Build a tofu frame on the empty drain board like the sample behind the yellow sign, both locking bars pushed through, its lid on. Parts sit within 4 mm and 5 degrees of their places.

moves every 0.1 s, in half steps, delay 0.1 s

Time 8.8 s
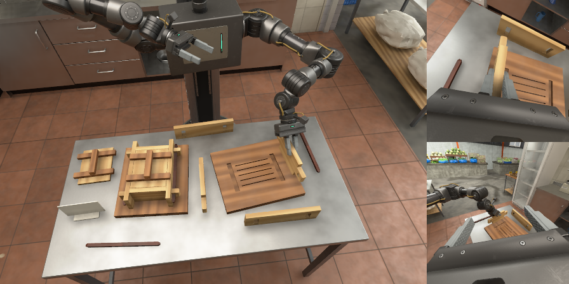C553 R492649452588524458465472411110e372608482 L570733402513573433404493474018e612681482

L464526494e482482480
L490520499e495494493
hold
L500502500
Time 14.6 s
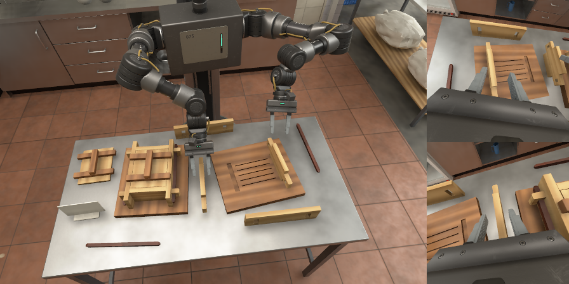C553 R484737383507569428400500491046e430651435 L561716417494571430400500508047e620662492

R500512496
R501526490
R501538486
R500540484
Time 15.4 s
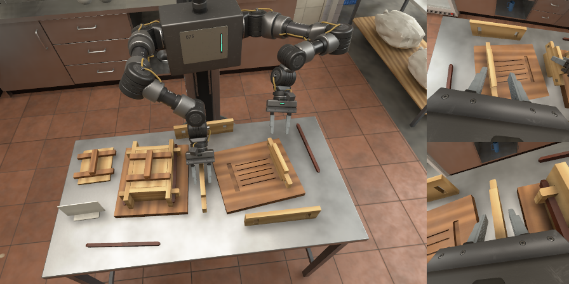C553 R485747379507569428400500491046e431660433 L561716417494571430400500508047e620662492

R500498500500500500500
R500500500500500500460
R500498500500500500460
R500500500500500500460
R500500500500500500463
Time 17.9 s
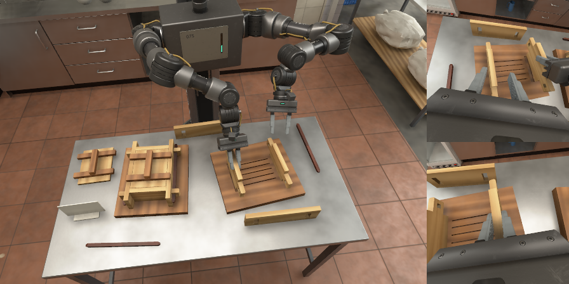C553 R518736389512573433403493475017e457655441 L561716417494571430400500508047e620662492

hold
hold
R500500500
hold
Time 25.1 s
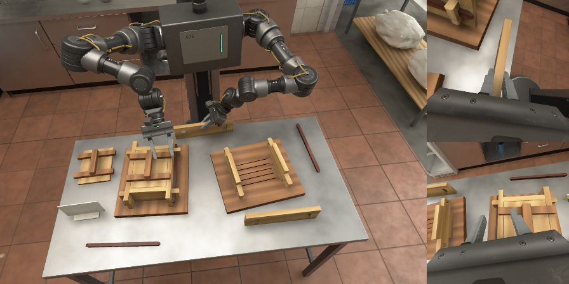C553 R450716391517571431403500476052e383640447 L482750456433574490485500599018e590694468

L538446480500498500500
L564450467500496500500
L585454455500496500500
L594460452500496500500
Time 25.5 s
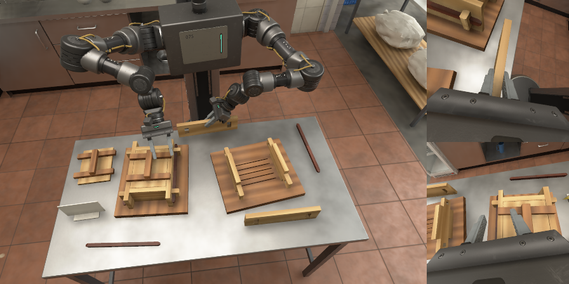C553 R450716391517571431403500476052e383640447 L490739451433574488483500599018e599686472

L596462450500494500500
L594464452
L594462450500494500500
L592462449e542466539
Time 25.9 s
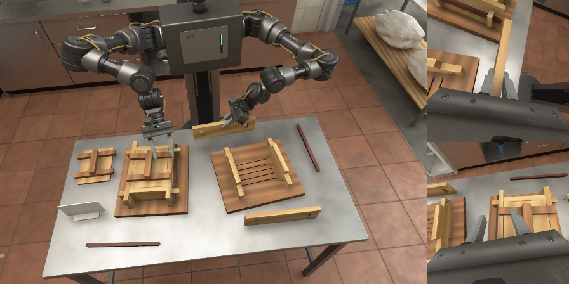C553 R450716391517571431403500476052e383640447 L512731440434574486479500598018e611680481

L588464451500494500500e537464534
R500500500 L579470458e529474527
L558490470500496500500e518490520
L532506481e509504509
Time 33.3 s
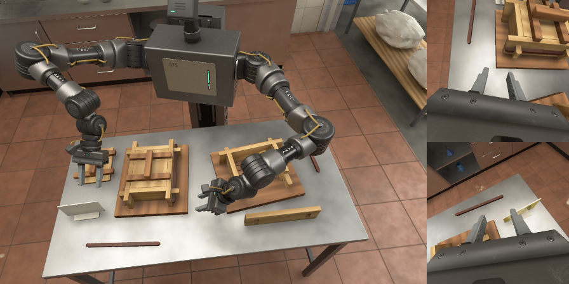C553 R388716361489571430401500516052e348640439 L490733351433573508512500599040e584678386

L607508495500490500504
L609508496500490500500
L611508496500490500500
L609510496500490500500
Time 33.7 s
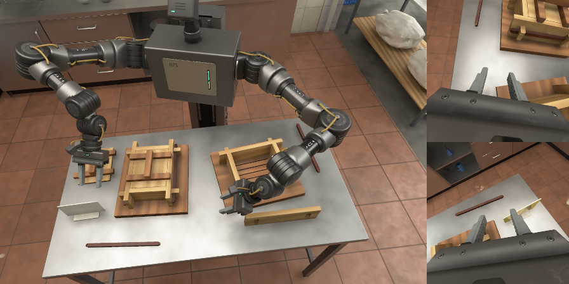C553 R388716361489571430401500516052e348640439 L512735350432573503505500600044e600679396

L607510495500490500500
L607510493500490498500
L609508494500490498503
L609508494500490500500
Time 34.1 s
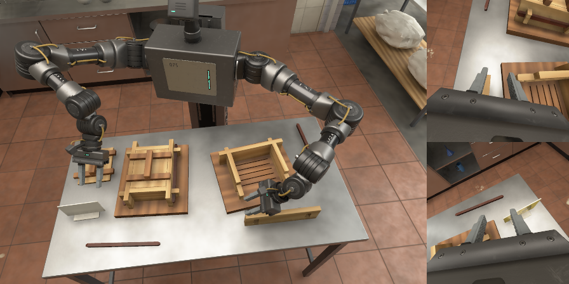C553 R388716361489571430401500516052e348640439 L534737349432574498498500600044e610679406

L607510495500490500500
L603510497500492500500
L591508496500492498500
L571506495
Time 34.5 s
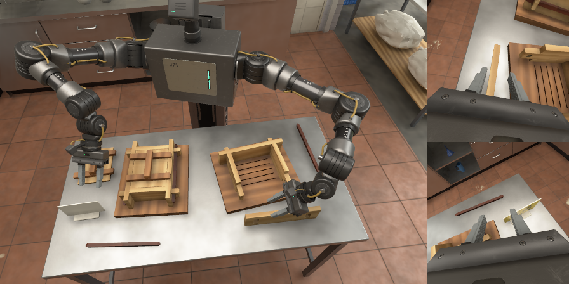C553 R388716361489571430401500516052e348640439 L554738348432573494491500600047e617678414

L549504497500496500500
L524502499
hold
hold
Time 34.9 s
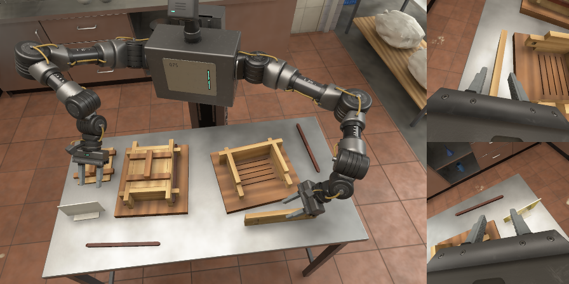C553 R388716361489571430401500516052e348640439 L561739347432573493490500599047e618678415

hold
hold
hold
L498500500
hold
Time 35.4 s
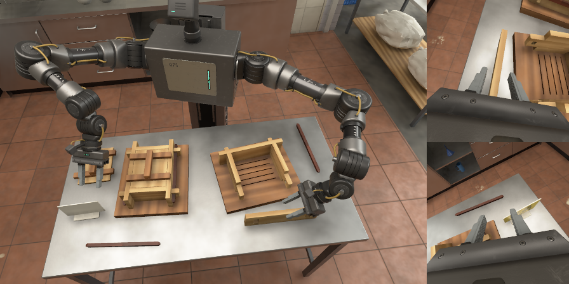C553 R388716361489571430401500516052e348640439 L561739347433573493490500599047e618678415

hold
hold
L494512501
L490526501
L486540501e496508496
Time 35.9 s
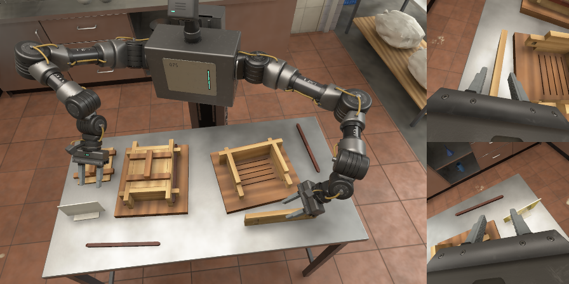C553 R388716361489571430401500516052e348640439 L560741348433573493490500599047e617679415

L486542499500498498500
L486536499
L490528501
L496514500
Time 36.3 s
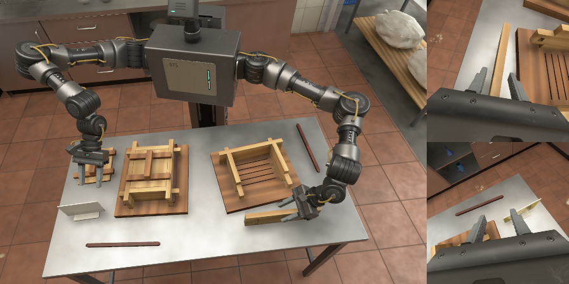C553 R388716361489571430401500516052e348640439 L557748347433574493489500599047e616681414

L500504500
hold
L500500500500500500460
L500500500500500500460
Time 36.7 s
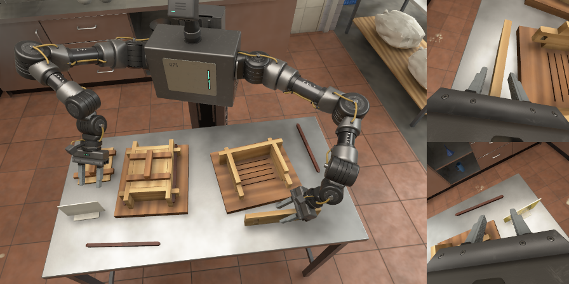C553 R388716361489571430401500516052e348640439 L557749347433574492489500599047e616681413

L500500500500500500460
L500500502500500500464
hold
hold
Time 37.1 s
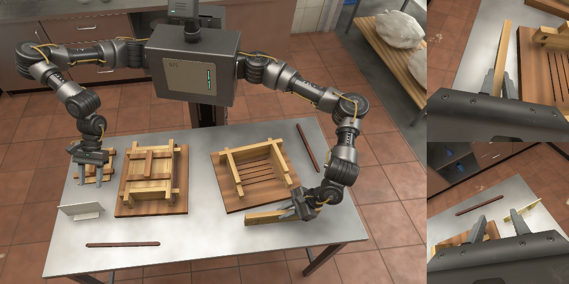C553 R388716361489571430401500516052e348640439 L557750347433574492489500599018e616682414

L500500500
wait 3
L500480502
L495460506
L486440521500496500500
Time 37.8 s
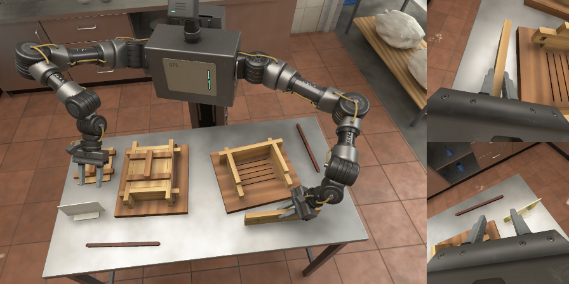C553 R388716361489571430401500516052e348640439 L557746348433574492489500599018e617680414

L474432539500492500500
L464428554500488500500
L459430560500488502500
L460436558500490502500
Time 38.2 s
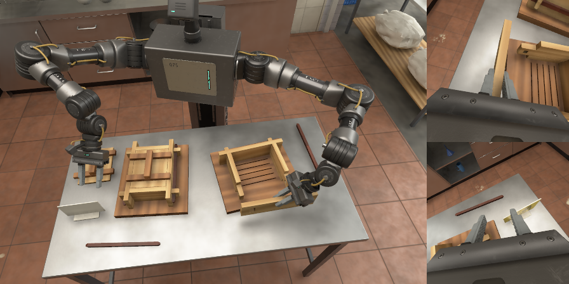C553 R388716361489571430401500516052e348640439 L550733357434574487481500598018e623677423

L464446551500490502500
L474472537502494500500
L486496523502496500500
L493506509
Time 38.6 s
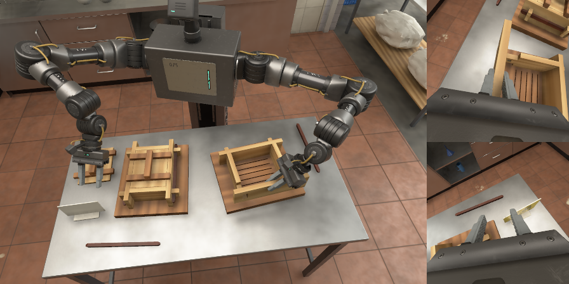C553 R388716361489571430401500516052e348640439 L545727365435574484476500597018e625676428

hold
hold
hold
L502520500
L502544500
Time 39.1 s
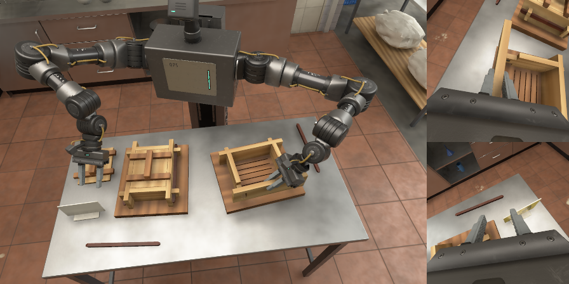C553 R388716361489571430401500516052e348640439 L545728365435574484476500597018e626677428

L502564500
L502568500
L502556502
L500538504
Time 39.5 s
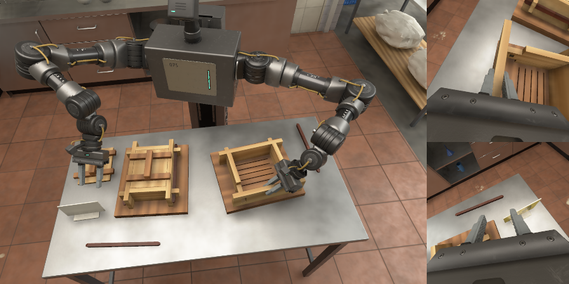C553 R388716361489571430401500516052e348640439 L545740365435574484476499597018e625680428

L499520506
L497508510
L497502514
L496500520500500500500
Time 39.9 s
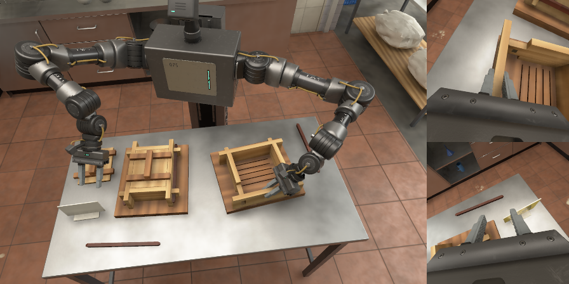C553 R388716361489571430401500516052e348640439 L545744367435574483475500597018e626681429

L495500528
L492500537
L489500543
L489500543
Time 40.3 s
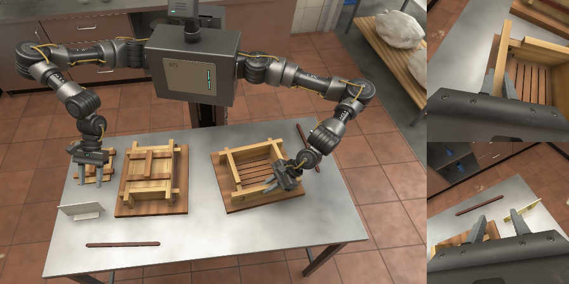C553 R388716361489571430401500516052e348640439 L543744372435574483475500597018e628680433

L490500533
L493500523
L497500512
hold
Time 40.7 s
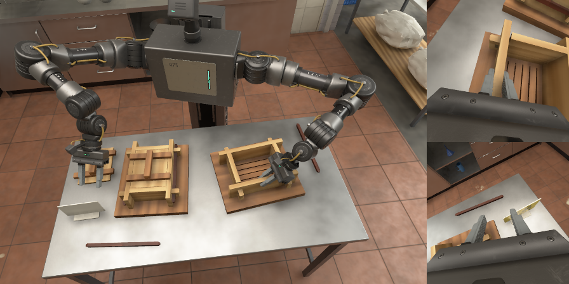C553 R388716361489571430401500516052e348640439 L542744379435574483475500597018e629680436

hold
L500500502500500500522
hold
hold
hold
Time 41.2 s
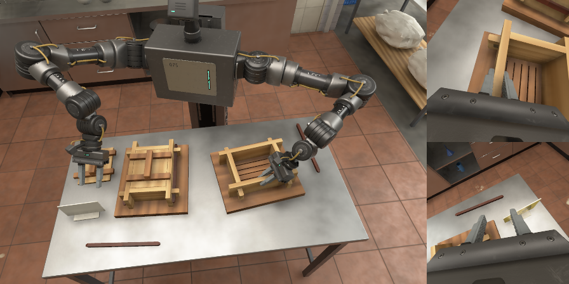C553 R388716361489571430401500516052e348640439 L542744379435574483476500597035e629680436

hold
hold
L500496500
L504478500
L504456498
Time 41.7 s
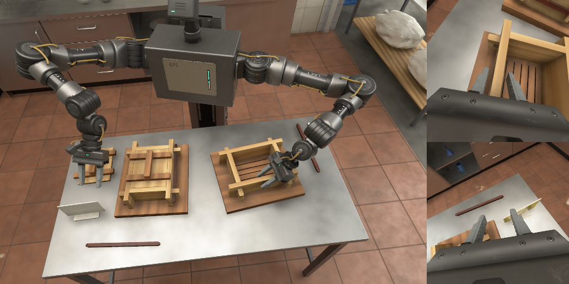C553 R388716361489571430401500516052e348640439 L542742379435574483476500597040e629680436

L479446486500502500500
L447452468500504502500
L417470453500506502500e459494411
L403484445500508502500e447492398
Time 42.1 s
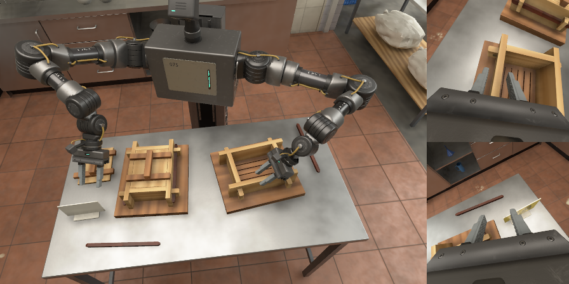C553 R388716361489571430401500516052e348640439 L533733374434573485478500597040e625679427

L395490443500508500500
L395494445500506502500
L395496447500506502500
L397498447498506502500
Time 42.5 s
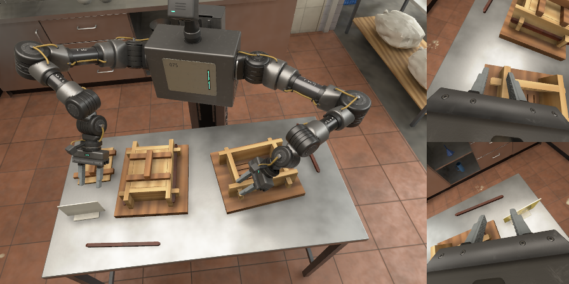C553 R388716361489571430401500516052e348640439 L515732364432573488482500598040e610678406

L395498445498506502500
L395498443500506502500
L397500445500506502500
L397502445498506502500
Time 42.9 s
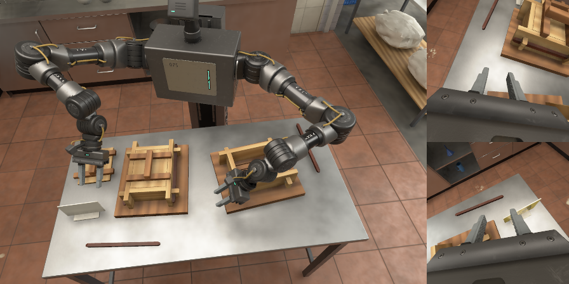C553 R388716361489571430401500516052e348640439 L491732351431572492488499599040e591679390

L399510445498506502500
L397518445500504504500e396502453
L401530447500504502500e394508461
L405540448498506502500
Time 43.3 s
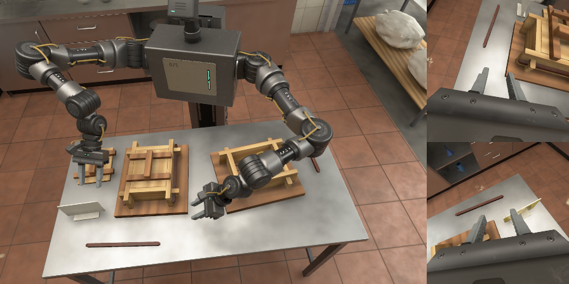C553 R388716361489571430401500516052e348640439 L470735340430571495492499600040e570680380

L407550450498506502500
L413556450498504502500
L419558453498504502500
L426556458498504502500
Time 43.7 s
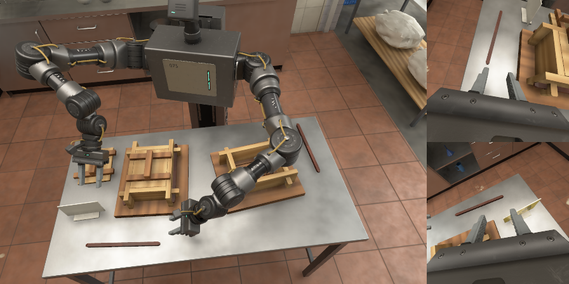C553 R388716361489571430401500516052e348640439 L452746330429570498496499600040e546685376

L441544466
L458530475
L481514486498500502500
hold
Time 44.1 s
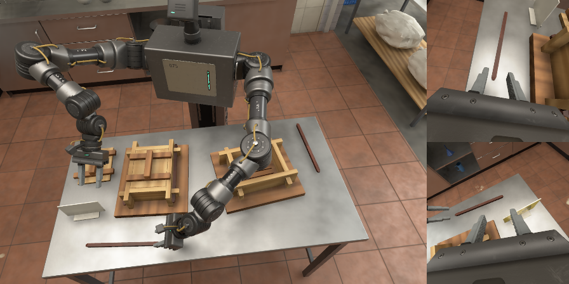C553 R388716361489571430401500516052e348640439 L442752325428570499498500600040e530689377

hold
hold
L500500500
L496508500
